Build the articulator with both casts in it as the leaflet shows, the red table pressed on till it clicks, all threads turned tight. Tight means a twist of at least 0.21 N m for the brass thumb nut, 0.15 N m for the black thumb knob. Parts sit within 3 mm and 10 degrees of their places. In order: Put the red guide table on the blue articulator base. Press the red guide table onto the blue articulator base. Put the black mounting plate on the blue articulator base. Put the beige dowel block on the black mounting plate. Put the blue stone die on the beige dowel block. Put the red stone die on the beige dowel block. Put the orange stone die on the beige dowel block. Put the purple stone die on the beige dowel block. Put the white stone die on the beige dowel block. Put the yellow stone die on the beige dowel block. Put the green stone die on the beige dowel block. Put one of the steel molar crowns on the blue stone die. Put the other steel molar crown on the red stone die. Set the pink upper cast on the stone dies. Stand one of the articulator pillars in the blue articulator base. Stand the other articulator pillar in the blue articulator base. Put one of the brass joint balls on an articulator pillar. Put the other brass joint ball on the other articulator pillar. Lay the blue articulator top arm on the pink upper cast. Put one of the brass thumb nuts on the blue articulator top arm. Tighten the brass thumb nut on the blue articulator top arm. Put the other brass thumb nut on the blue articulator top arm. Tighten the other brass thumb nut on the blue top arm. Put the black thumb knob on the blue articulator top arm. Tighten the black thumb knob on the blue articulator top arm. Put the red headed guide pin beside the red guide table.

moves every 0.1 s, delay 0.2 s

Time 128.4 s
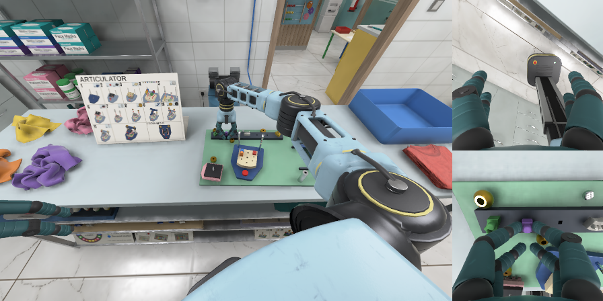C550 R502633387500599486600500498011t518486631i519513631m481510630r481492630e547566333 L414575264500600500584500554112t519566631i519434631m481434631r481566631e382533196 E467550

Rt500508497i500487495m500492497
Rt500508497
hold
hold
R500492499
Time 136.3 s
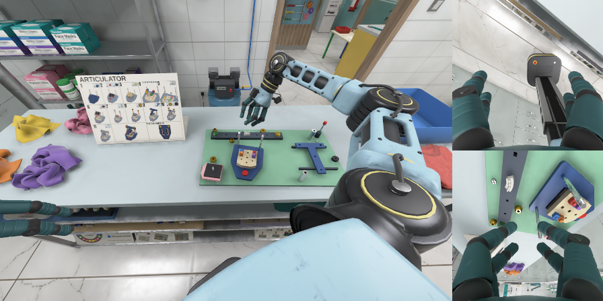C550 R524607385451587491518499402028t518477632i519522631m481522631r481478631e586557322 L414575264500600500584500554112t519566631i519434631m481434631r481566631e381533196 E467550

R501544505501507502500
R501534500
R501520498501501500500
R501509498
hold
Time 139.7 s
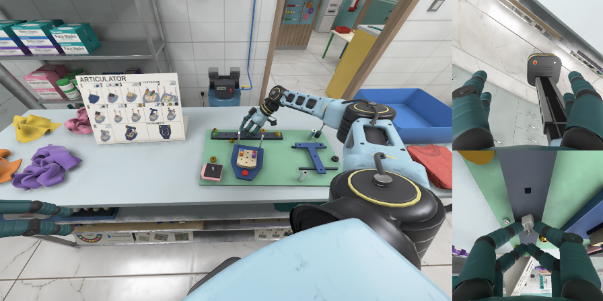C550 R524630391444583501497500400012t518487631i519515632m481505628r481493628e584564322 L414575264500600500584500554112t519566631i519434631m481434631r481566631e381533196 E467550

R500466498
R500464496
R499463488500501500500
R498463477499502500500
R496470460499504500500
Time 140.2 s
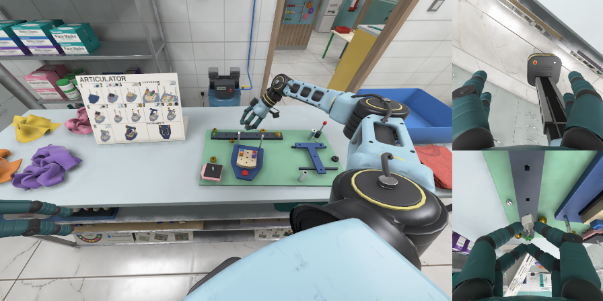C550 R524617390444583502497500400012t518487631i519515632m481505628r481493628e588559320 L414575264500600500584500554112t519566631i519434631m481434631r481566631e381533196 E467550

R495479446498506500500
R494487435498507501500
R493492430497507501500
R493496428497507501500
R493502430497506501500
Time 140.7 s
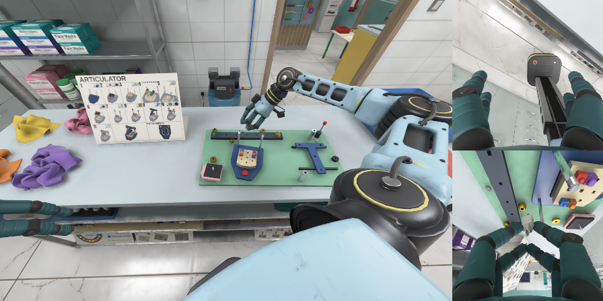C550 R522607371445583506489499401012t518487631i519515632m481505628r481493628e601553307 L414575264500600500584500554112t519566631i519434631m481434631r481566631e381533196 E467550

R495516442497505501500e517492473
R496530457
R498534476498502500500
R500529489
R500517496
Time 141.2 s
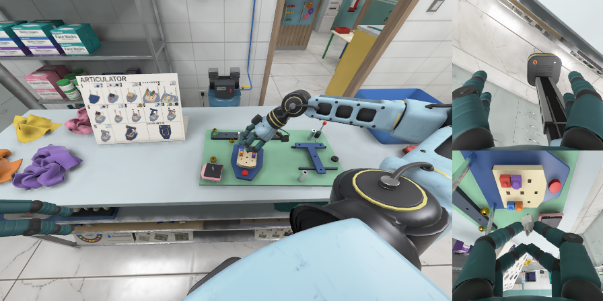C550 R519613348445583508480497402012t518487631i519515632m481505628r481493628e608549297 L414575264500600500584500554112t519566631i519434631m481434631r481566631e381534197 E467550

hold
R500502498
hold
hold
hold
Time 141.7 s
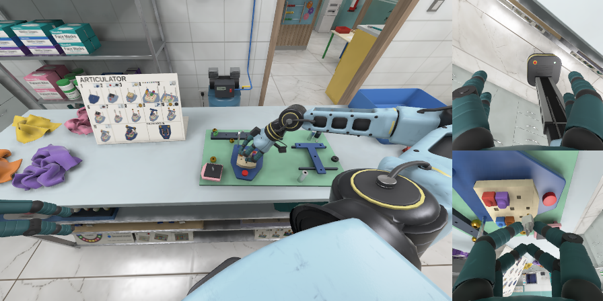C550 R519619346445583508480496402012t518487631i519515632m481505628r481493628e607550298 L414576264500600500584500554112t519566631i519434631m481434631r481566631e381534196 E467550

R500502499501500500500
R499505498502500501500
R499508498502501501500
R500509499
R501508499
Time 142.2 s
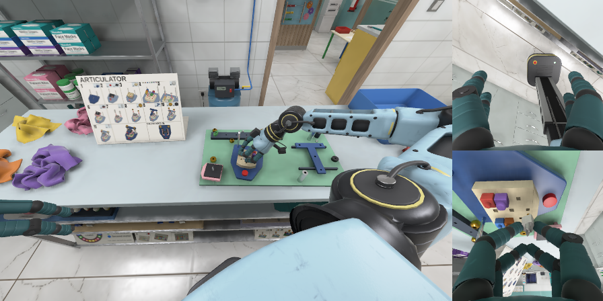C550 R518621346445583509479497402012t518487631i519515632m481505628r481493628e607550298 L414576264500600500584500554112t519566631i519434631m481434631r481566631e381534196 E467550

R501507499
R500504499
hold
hold
hold
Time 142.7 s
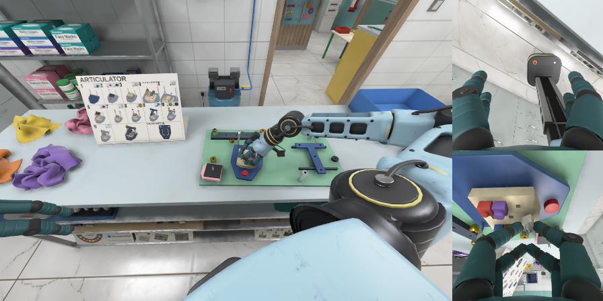C550 R518623346445583510479497402012t518487631i519515632m481505628r481493628e607550299 L414576264500600500584500554112t519566631i519434631m481434631r481566631e381534196 E467550

R500504499
R500507499
hold
R501503499
hold
hold
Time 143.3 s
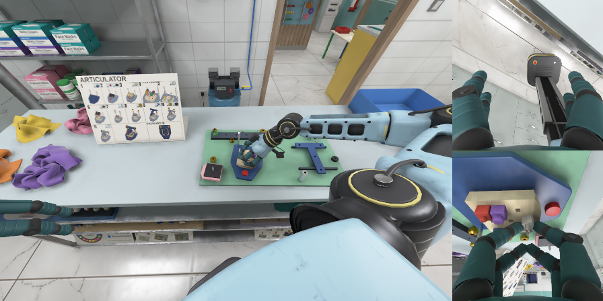C550 R518625346444583510479497402012t518487631i519515632m481505628r481493628e607550299 L414576264500600500584500554112t519566631i519434631m481434631r481566631e381534196 E467550

Rt501507497i500487495m500496498r500504498
Rt500503499i500496498m500499499r500501499
Rt500499500i500501500m500501500r500499500
Rt500497500i500503500m500503500r500497500
Rt500494500i500505500m500505500r500495500
Rt500492500i500506500m500511502r500492502
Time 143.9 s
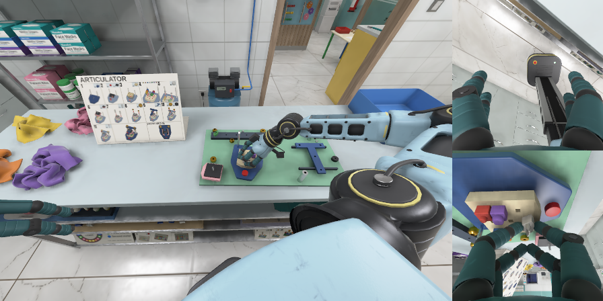C550 R519625346445583510479497402014t518486631i519517632m481506629r481492628e607550299 L414576264500600500584500554112t519566631i519434631m481434631r481566631e381534196 E467550

R500500499t501493500i500503499m500511502r500491502
Rt501494500m500509502
R500499499t501497500i500499499m500506501r500495501
R500494499t500501500r500497501
R500488499
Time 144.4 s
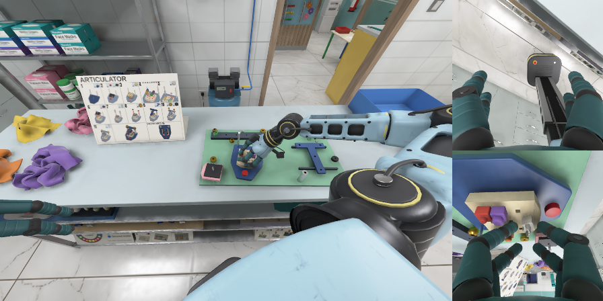C550 R519626346445583510479497402027t519478631i519521631m481518630r481482630e607550299 L414576264500600500584500554112t519566631i519434631m481434631r481566631e381534196 E467550

R500485498t500502500
R500484498
R500488499t500501500
hold
hold
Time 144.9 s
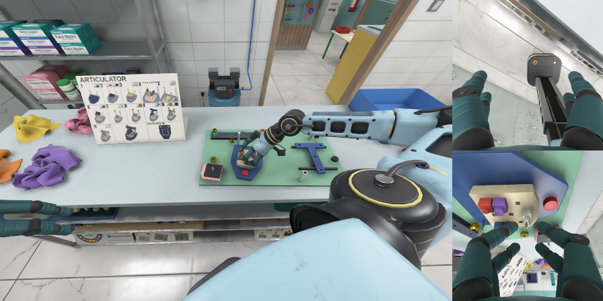C550 R519621345445583510479497402025t519479631i519521631m481520631r481480631e608549298 L414576264500600500584500554112t519566631i519434631m481434631r481566631e381534196 E467550

hold
R500492499t500498500i500502500m500502500r500498500
R500483499
R500471499r500498500
R502463501500501499500
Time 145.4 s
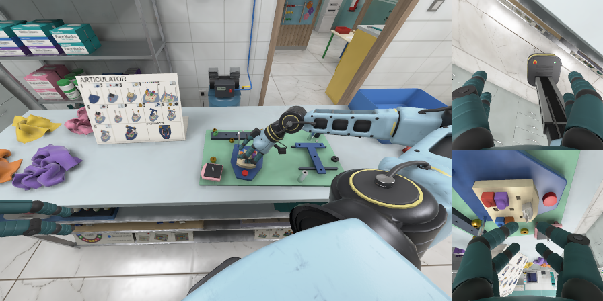C550 R519618346445583510479497402027t519479631i519522631m481521631r481479631e608549297 L414576264500600500584500554112t519566631i519434631m481434631r481566631e381534196 E467550

R509460509500505499500m500501500
R518462520500510498500e505498490
R529474533500517498500e504499491
R539487543500522497500e502501495
R545497550499526496500
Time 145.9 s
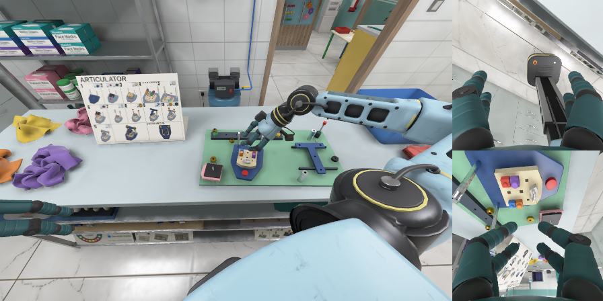C550 R524602352448584516468498405028t519478631i519522631m481522631r481478631e610547293 L414575264500600500584500554112t519566631i519434631m481434631r481566631e381533196 E467550

R549502553499527496500
R550504553499528496500
R550504553499528496500
R549505553499528496500
R548508552499527496500
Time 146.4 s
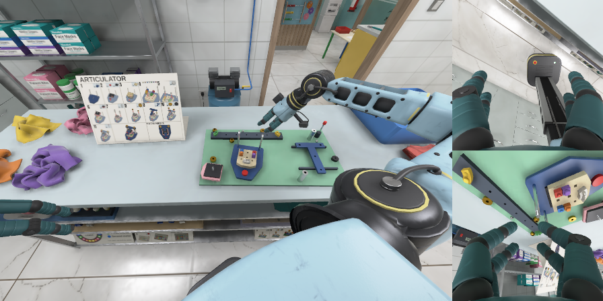C550 R545603374461587531435498424029t519478631i519522631m481522631r481478631e609547294 L414575264500600500584500554112t519566631i519434631m481434631r481566631e381533196 E467550

R541520544499524496500
R533533534499519497500
R520544520500512498500
R510548509
R504542502
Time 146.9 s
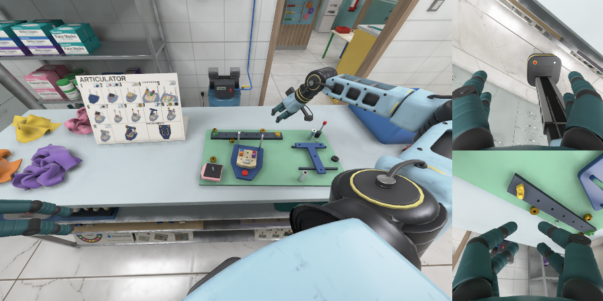C550 R562613392476589538414499449029t519478631i519522631m481522631r481478631e605550302 L414575264500600500584500554112t519566631i519434631m481434631r481566631e381533196 E467550

R501532499501501499500
R500518498
hold
R500502498
hold
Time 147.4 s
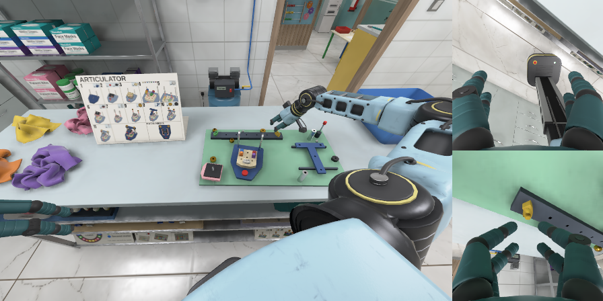C550 R563625393477589540413500450029t519478631i519522631m481522631r481478631e604552304 L414575264500600500584500554112t519566631i519434631m481434631r481566631e381533196 E467550

hold
hold
R500505499500501500500
R500512499
R500517499500501500500
R500516499500501500500
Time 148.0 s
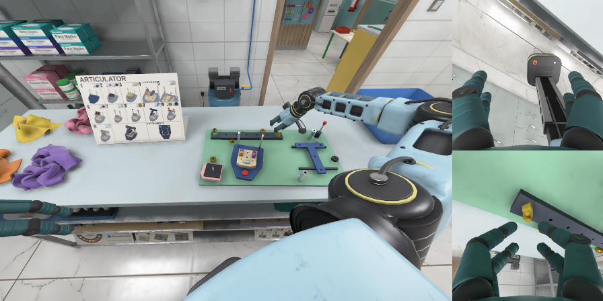C550 R563627393478589540413500451029t519478631i519522631m481522631r481478631e603552305 L414575264500600500584500554112t519566631i519434631m481434631r481566631e381533196 E467550

R499511498
hold
R500501498
hold
hold
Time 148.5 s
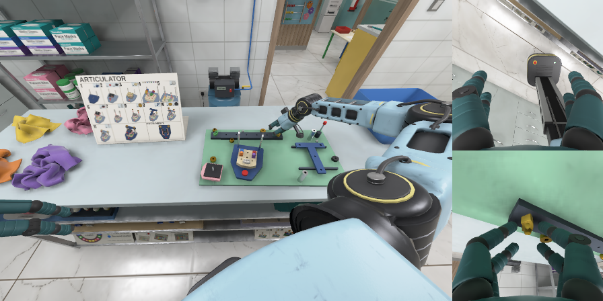C550 R563632393478589540412500452029t519478631i519522631m481522631r481478631e602554306 L414575264500600500584500554112t519566631i519434631m481434631r481566631e381533196 E467550

Rt500505500i500495500m500496500r500505500
hold
Rt500505500m500496500r500505500
Rt500505500i500495500m500496500r500505500
Rt500505500i500495500m500496500r500505500
Rt500505500m500496500r500505500
Rt500500499i500501500m500496500r500505500
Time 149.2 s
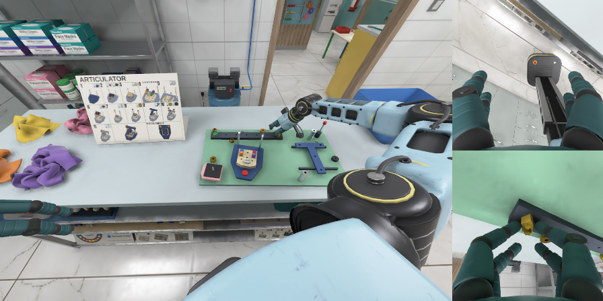C550 R563632393478589540412500452016t519484631i519517631m481518631r481484631e602554306 L414575264500600500584500554112t519566631i519434631m481434631r481566631e381533196 E467550

Rt500499500i500501500m500496500
Rm500496500
Rt500502500i500496499m500499500r500502499
Rt500506498i500491497m500495498r500506497
Rt500509497i500487495m500491496r500511495
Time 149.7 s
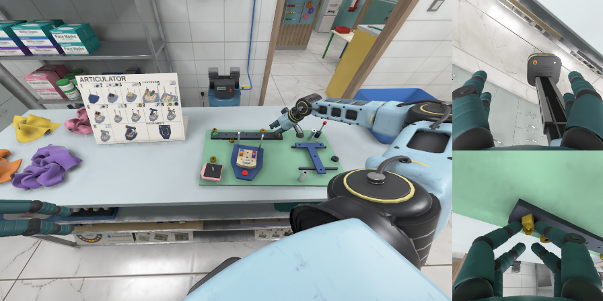C550 R563632393478589540412500452017t519484631i519517631m481512631r481489631e602554306 L414575264500600500584500554112t519566631i519434631m481434631r481566631e381533196 E467550

hold
Ri500488496
Rt500508497
Ri500488496m500494498
Ri500487495m500494497r500506498
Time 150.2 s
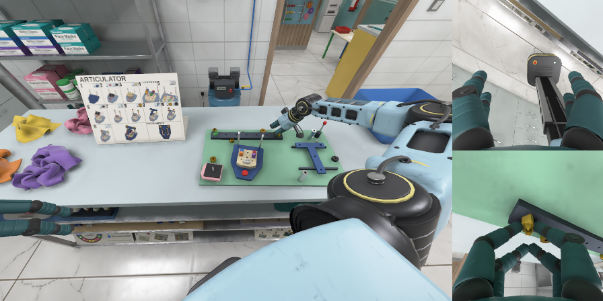C550 R563632393478589540412500452013t519486631i519515631m481508629r481495628e602554306 L414575264500600500584500554112t519566631i519434631m481434631r481566631e381533196 E467550

hold
R500498499m500493497r500506497
R500491499
R500483499
R500475499
R499470498
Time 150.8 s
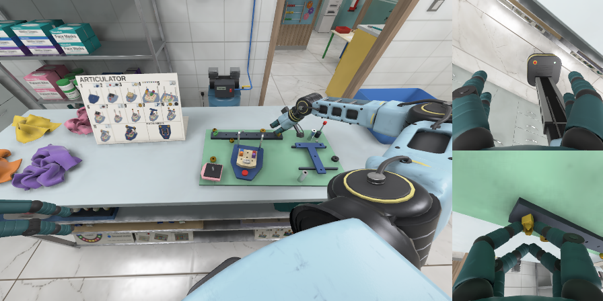C550 R563630393478589540412500452012t519486631i519515631m481508629r481496628e603553305 L414575264500600500584500554112t519566631i519434631m481434631r481566631e381533196 E467550

R500467498
R499465499
R499465499
R498464497
R492463492500501500500
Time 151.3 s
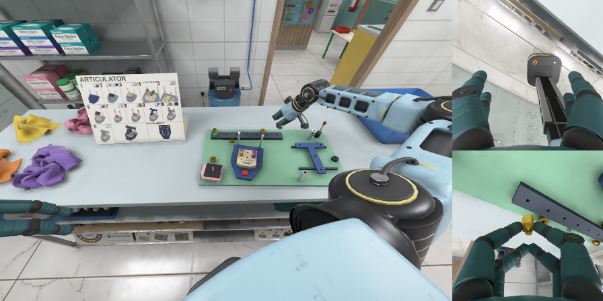C550 R563616393478589540412500452012t519486631i519515631m481508629r481496628e605550302 L414575264500600500584500554112t519566631i519434631m481434631r481566631e381533196 E467550

R484463484500502500500e505499494
R471470473500503500500
R459478463500504500500
R451487456500505500500
R447491452500506500500
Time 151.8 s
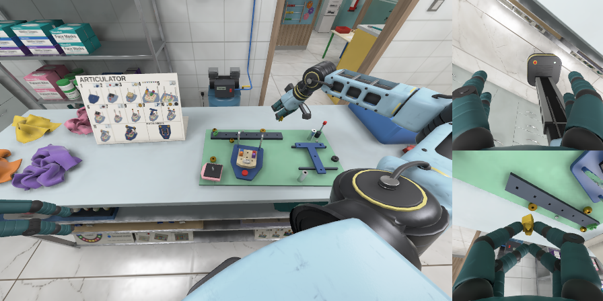C550 R554602386480589541411500455012t519486631i519515631m481508629r481496628e607549299 L414575264500600500584500554112t519566631i519434631m481434631r481566631e381533196 E467550

R446494450499506501500
R446495450499506501500
R446495450499506501500
R447498451499506501500
R453511456500505501500
